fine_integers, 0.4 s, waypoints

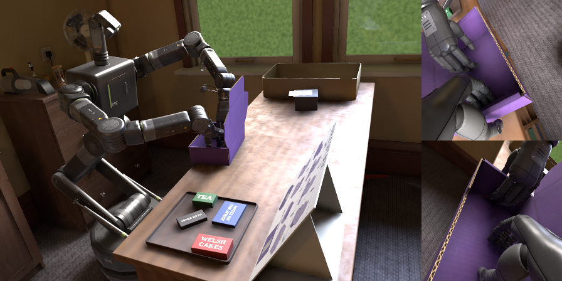R 590 -63 797, 1 0 -100, 13 99 0, 46, tips 15 16 124, 21 78 126, 5 77 125, -12 78 122, -28 80 109. L 560 103 815, -4 22 -97, -19 95 23, 35, tips 15 -29 124, 21 -78 125, 4 -79 126, -12 -79 121, -27 -71 110. Base. Camera 1156 -1166 1446, -42 80 -43, 90 41 -12
59038,-6269,79749,2096,31296,71,4611,1506,1625,12443,2096,7801,12560,458,7671,12510,-1236,7812,12185,-2773,7985,10898,56043,10291,81472,3089,-30891,-3533,3469,1527,-2884,12422,2105,-7810,12510,415,-7896,12574,-1220,-7871,12135,-2743,-7090,10961,0,0,0

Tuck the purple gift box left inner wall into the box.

58905,-6398,78224,2054,31324,-2,3125,1367,2216,12455,2152,7940,12587,454,7774,12510,-1232,7818,12182,-2765,7979,10895,56026,10709,81357,3161,-30907,-3048,3073,1527,-3184,12422,2102,-7818,12499,414,-7799,12515,-1216,-7880,12137,-2747,-7039,10909,7,-9,3
